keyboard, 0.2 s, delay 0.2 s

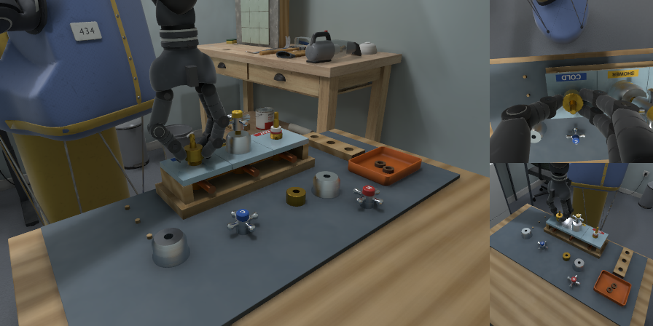R -106 235 566, 0 100 0, 88 -1 48, 24, tips 0 -24 176, 15 23 177, -15 22 177. Camera 1165, -1 43 90, 100 3 0

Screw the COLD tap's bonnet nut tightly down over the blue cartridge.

> w1 e13 x15
